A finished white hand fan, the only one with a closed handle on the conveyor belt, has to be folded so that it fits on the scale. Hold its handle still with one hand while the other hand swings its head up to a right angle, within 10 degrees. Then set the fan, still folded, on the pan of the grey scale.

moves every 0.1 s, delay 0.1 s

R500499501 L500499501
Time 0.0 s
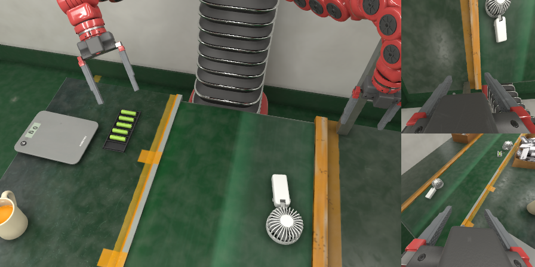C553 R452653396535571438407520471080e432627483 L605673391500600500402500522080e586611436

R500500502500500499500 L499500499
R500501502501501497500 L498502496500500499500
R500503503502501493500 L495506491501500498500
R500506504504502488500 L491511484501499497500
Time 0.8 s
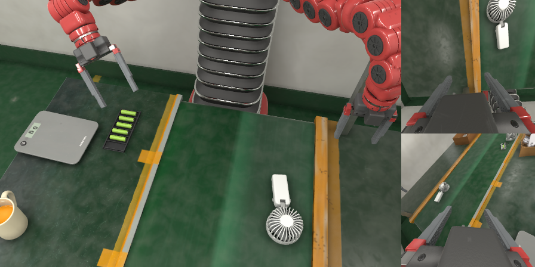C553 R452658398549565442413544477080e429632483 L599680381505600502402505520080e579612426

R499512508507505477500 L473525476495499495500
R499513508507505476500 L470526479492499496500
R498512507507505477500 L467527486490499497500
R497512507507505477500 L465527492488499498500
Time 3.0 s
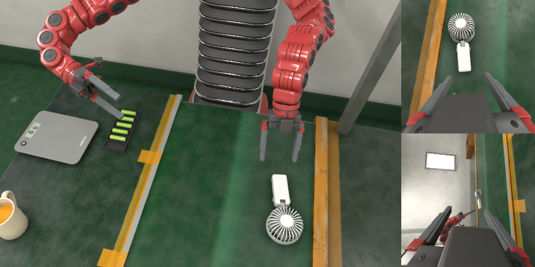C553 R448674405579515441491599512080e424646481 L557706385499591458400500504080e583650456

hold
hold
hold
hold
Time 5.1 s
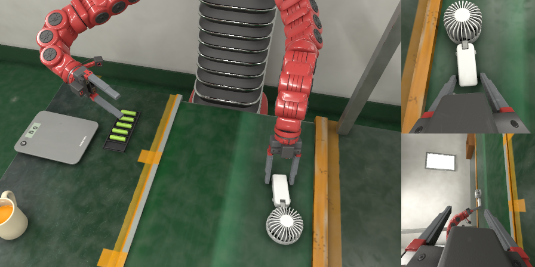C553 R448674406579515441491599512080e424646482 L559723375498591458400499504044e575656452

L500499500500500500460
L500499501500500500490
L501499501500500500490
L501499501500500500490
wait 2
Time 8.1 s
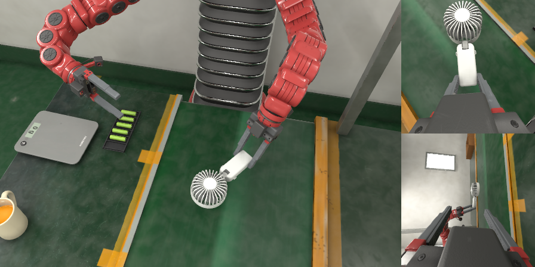C553 R448674406579515441490599512080e424646482 L528700382461589477436492576041e572646443

L467482508500525503500
L468482509500525503500
L469483509500524503500
L469483509500524503500
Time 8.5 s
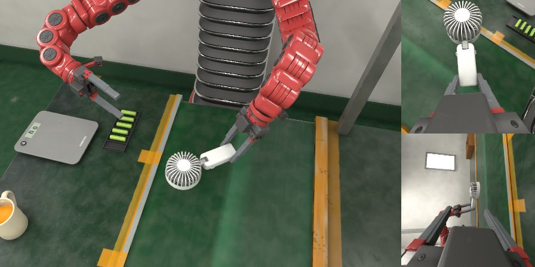C553 R448674406579515441490599512080e424646482 L517695384454588489460491591041e565641437

L469483510500524503500
L469482509500524503500
L470483509500523503500
L472483508500522502500
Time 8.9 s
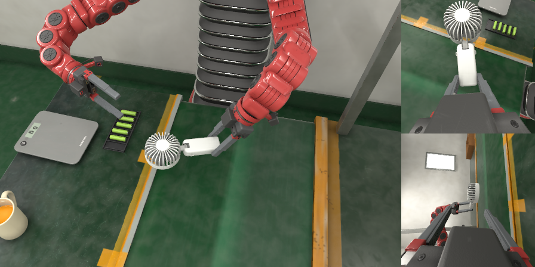C553 R448674406579515441490599512080e424646482 L506690387450586503488489599041e556634431

L476486509500520502500
L482488507499515502500
L489492505499510501500
L494494503500505501500
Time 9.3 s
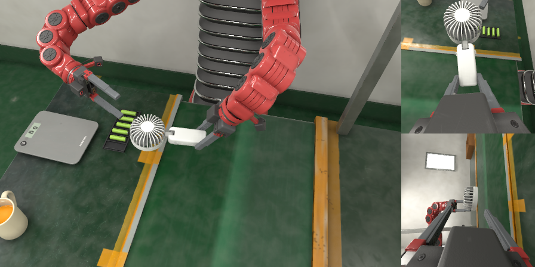C553 R447674406579515441491599512080e424646482 L498686389450585514510490599041e549627426

hold
hold
hold
R507500497
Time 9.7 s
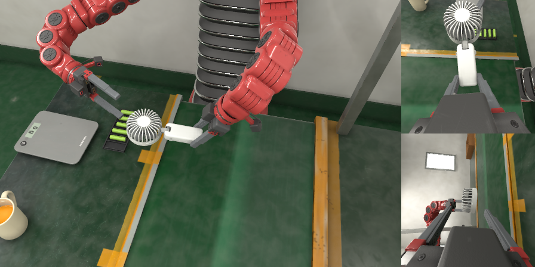C553 R447674406579515441491599512080e424646482 L497685389450585516513489599041e548626426

R513502491500499500500
R523505484500499499500
R529506479
R535506476
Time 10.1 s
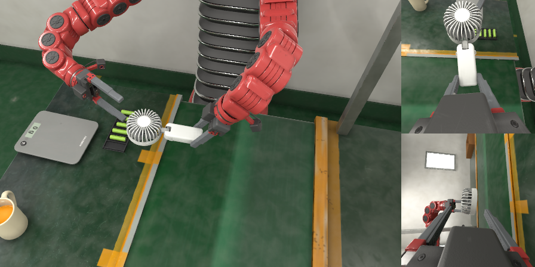C553 R452675402580514441491599512080e427647478 L497685389450585516512489599041e548626426

R537505475
R536505476
R534505477
R528503482
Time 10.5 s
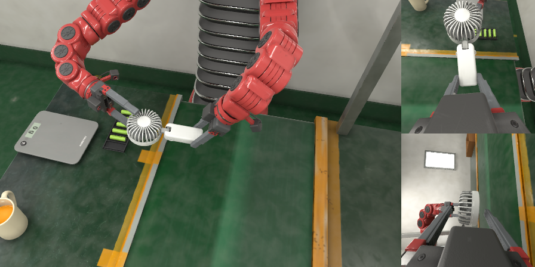C553 R463678394580514442491599512080e434650473 L497685389450585516512489599041e548626426

R519501487
R511500494
hold
hold
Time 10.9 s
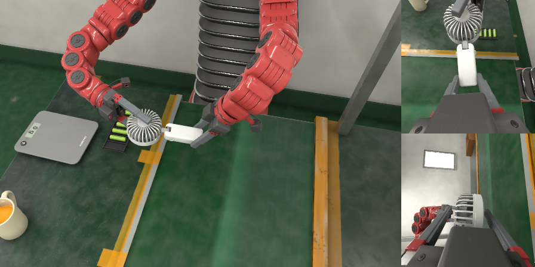C553 R470679389580514441491599512080e437652471 L497685389450585516512489599041e548626426

R501497501500500500460
R501497501500500500460
R501498501500500500460
R501498501500500500460
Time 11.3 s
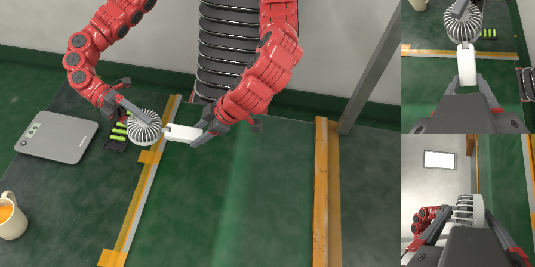C553 R470679389580514441491599512064e437652471 L497685389450585516512489599041e548626426

R501498501500500500460
R501498501500500500490
R501498501500500500490
R501498501500500500490
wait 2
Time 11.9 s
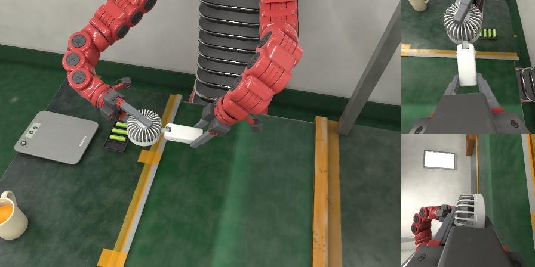C553 R470678389580514442492599512048e437651471 L497685389450585516512489599041e548626426

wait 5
R502498501
hold
hold
hold
R501499501500500504500
R502499501501499508500
R503499501502498515500 L501499501499501500500
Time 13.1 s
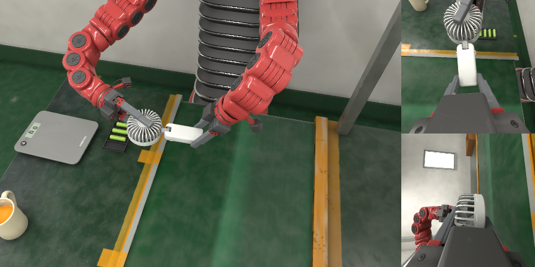C553 R470678389580515442491599512048e437652471 L497685389449585516512489599041e549627426

R504499501503498521500 L501498501
R504498501503498525500
R505499501503497527500
R505498501504496529500
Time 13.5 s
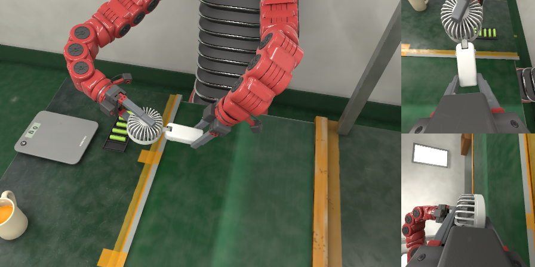C553 R471676389577529443474596514048e439650473 L498686390450585516513489599041e549627426

R506499501504496530500
R507500501504496530500
R507501501504497530500
R507501501505496529500
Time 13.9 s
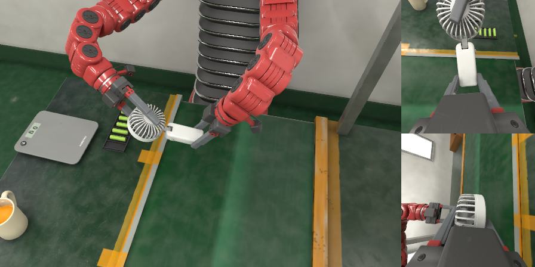C553 R473674388567551446448584515049e441643473 L498687390450585516513489599041e548627426

R507502501505497529500
R508502501505497529500
R508503501505497529500
R508503501505497529500
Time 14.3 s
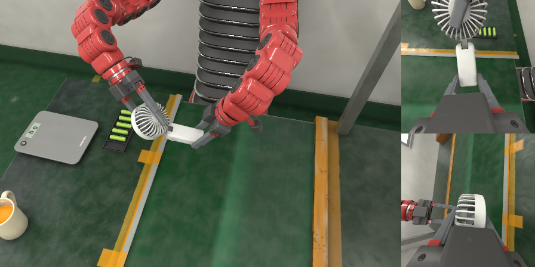C553 R475673388552570450427566516049e446636470 L498687390451586516513489599041e548627426

R508504501505497528500
R508504501504497528500
R508504501504497528500
R508505501504497528500
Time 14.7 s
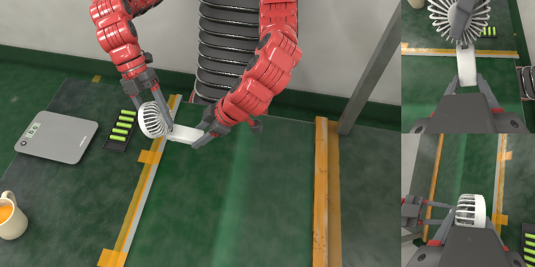C553 R477672387532583454411542515049e455630466 L498687390451586516513489599041e548627426

R508505501504498528500
R508505501504498527500
R508506501504498527500
R508507501504498527500
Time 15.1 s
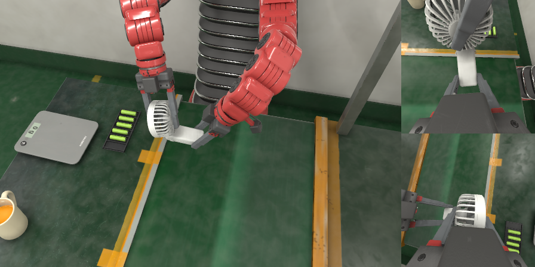C553 R480672387508590458402515514049e467626461 L498687390451586516514489599041e548627426

R507507501504498526500
R506506501503498523500
R504506502502499518500
R502506502501500512500
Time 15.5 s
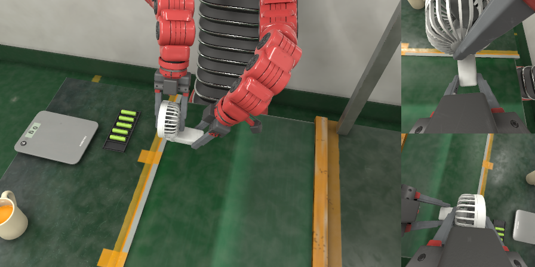C553 R483672387486591461401489511048e482626458 L498687390451586516513490599041e548627426

hold
R499505502
hold
hold
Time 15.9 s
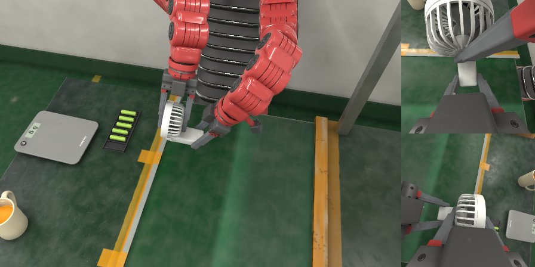C553 R483672387481590462402484510048e484626458 L498687390451586516514490599041e548627426

hold
L499493501501499501517
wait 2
R500502501500500502500
L502500501
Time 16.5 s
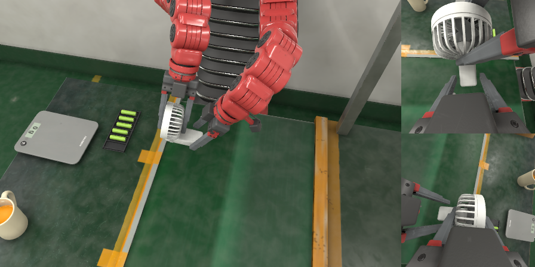C553 R483674387479590462402482511048e485627458 L497685389450585516513489599058e548626426

hold
R496499503 L502498501500500500522
R491500504499502499500 L503494500
R481502507498504498500 L507486499
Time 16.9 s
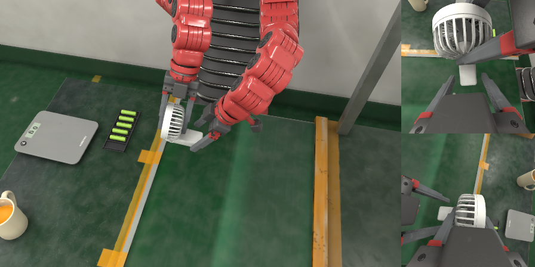C553 R483674387478590462402481511048e484627459 L498685389450585516513489599079e548625425

R469504511497506497500 L511477498
R455506515497508496500 L515468496
R444509519496509495500e449517519 L519460495e511473494
R437512521496511494500 L520458496500500500500e509470493
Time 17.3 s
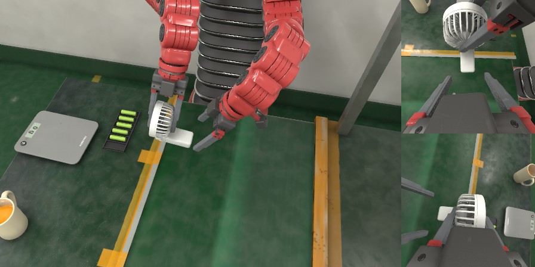C553 R472676390478589461403485518048e471630464 L501677388450585516513490599080e552621424

R435511521495511494500 L519459495e507468494
R434511521495512494500 L515466496e501468495
R435511522494512494500 L513475498e497471496
R435511522494512494500e459513530 L507484500e494477499
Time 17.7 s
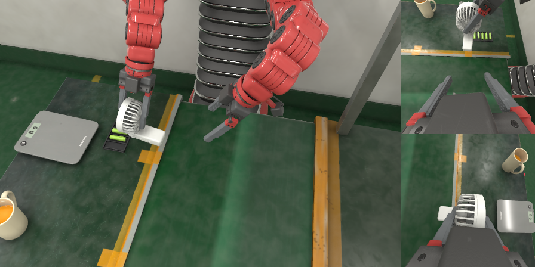C553 R450680397479589459405492532048e454634473 L508665386450585515513490599080e554611423

R434511522494512494500e463515528
R434511522495511494500
R434511521495512495500
R435511521494512495500
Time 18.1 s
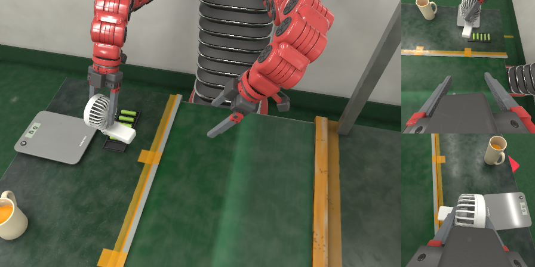C553 R428685404480588456410502544048e442639483 L509662386450585516513490599080e553608423

R435510521494512495500
R436512521494511495500
R439515521496510496500
R444519519497508498500
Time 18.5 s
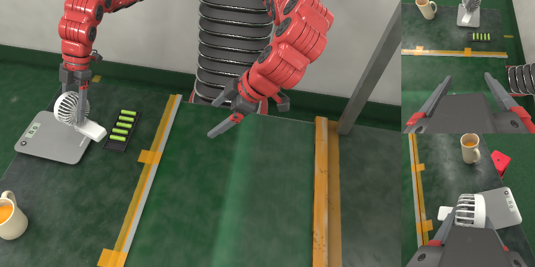C553 R406689411480586454417510555048e433641490 L509662386450585516513490599080e552608423

R450524517498505499500
R459526515
R469526512499501500500
R479522509
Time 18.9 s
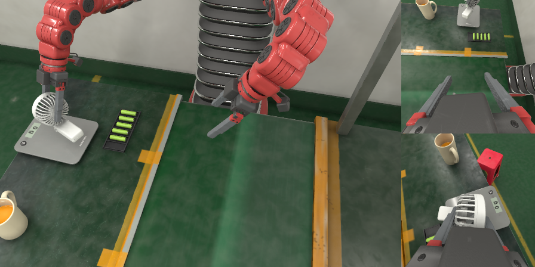C553 R389697416479586453421514560048e429644491 L509662386450585516513490599080e552608423

R489515504
R495508503
hold
R501499501
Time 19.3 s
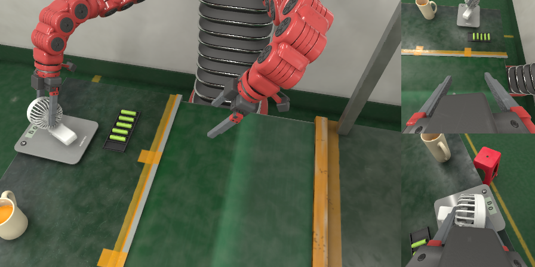C553 R384703417479586453421514560048e429645490 L509662386450585516513490599080e552608423

hold
hold
R501498500
hold
hold
R501498500
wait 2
R501499500
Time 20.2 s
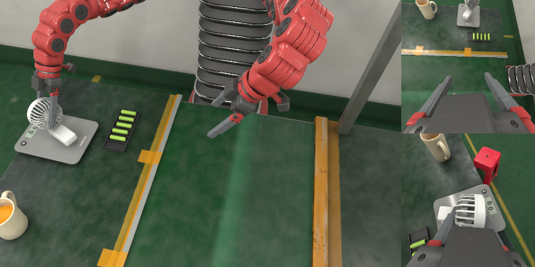C553 R384703417479586453421513560048e429645490 L509662386450585516513490599080e552608423

R501501500
R501504500499500500500
R501505501
R500506501
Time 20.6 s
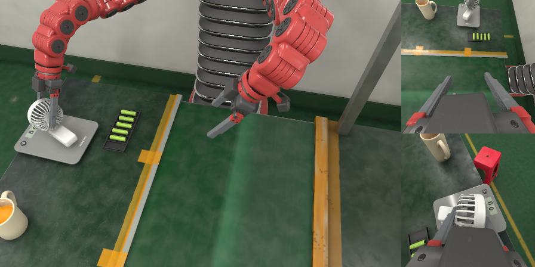C553 R385705417479585452421514560048e429646490 L509662386450585516513490599080e552608423

R500505501
R501505501
R501506501
R501498501
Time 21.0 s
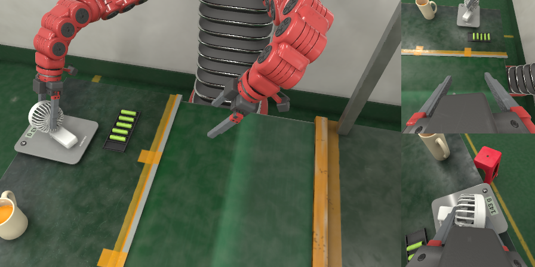C553 R384706417479585452421514560048e430647490 L509662386450585516513490599080e552608423

hold
hold
hold
hold
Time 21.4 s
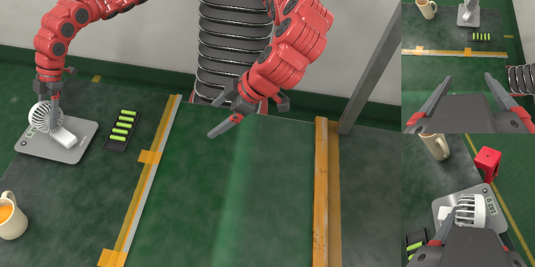C553 R384706417479585452421514560048e430647490 L509662386450585516513489599080e553608423

hold
R501498501500500500532
hold
hold
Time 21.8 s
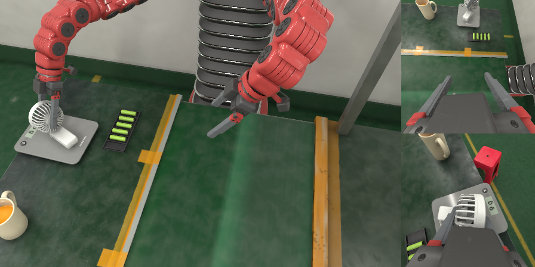C553 R384706417479585452421514560056e430647490 L509662386450585516513490599080e552608423

hold
hold
R501499501
hold
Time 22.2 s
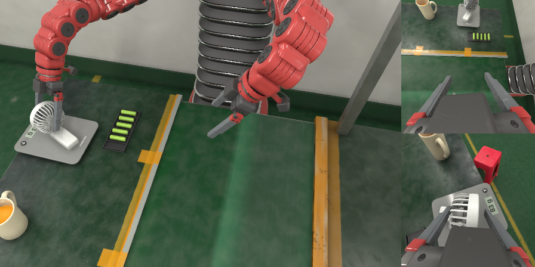C553 R384706417479585452421514560080e430647490 L509662386450585516513490599080e552608423

R502492504
R504482510
R507466518
R511452526499500500500
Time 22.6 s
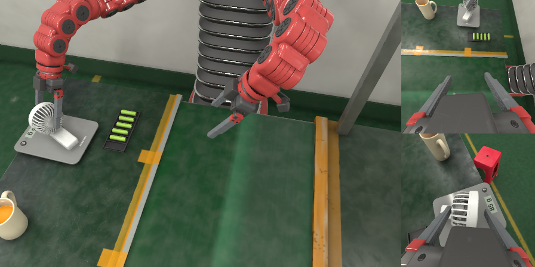C553 R385701419478585452421514560080e428646494 L509662386450585516513489599080e552608423

R516445533
R517441535e485478537 Le499499498
R516445533e486479528
R512454528501499499500
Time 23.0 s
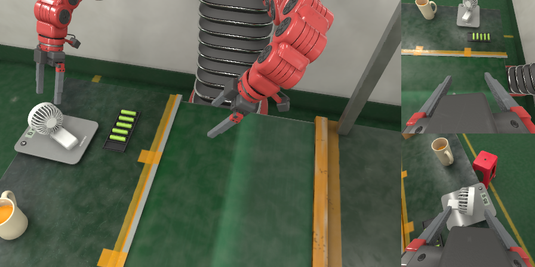C553 R390683430478585452422514560080e424639507 L509662386450585516513489599080e552608423

R507468519
R504482510
hold
hold
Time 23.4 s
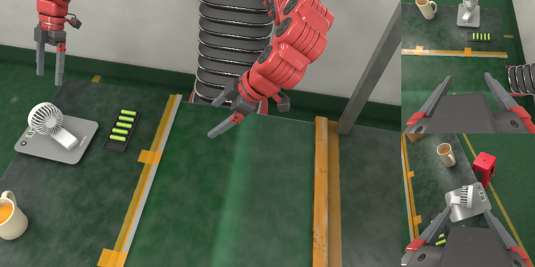C553 R392675434479585452421514560080e422635511 L509662386450585516513490599080e552608423

hold
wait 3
R501499502
hold
hold
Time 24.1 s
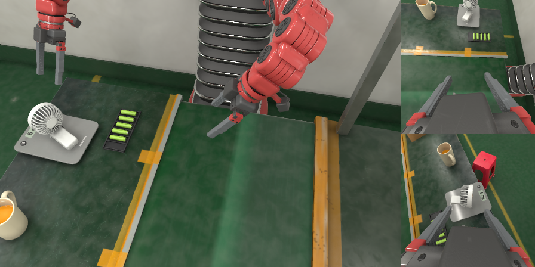C553 R392675434479585452421514560080e422635511 L509662386450585516513490599080e552608423

hold
hold
hold
hold
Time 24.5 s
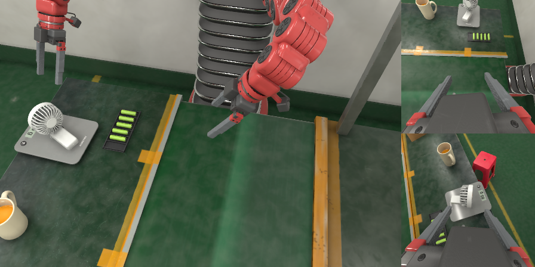C553 R392676435479585452421514560080e422635511 L509662386450585516513490599080e552608423

hold
hold
hold
hold
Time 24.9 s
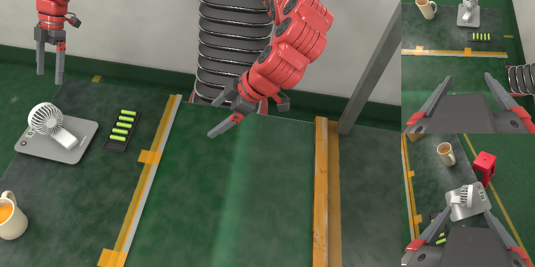C553 R392676435479585452421514560080e422635511 L509662386450585516513490599080e552608423

done
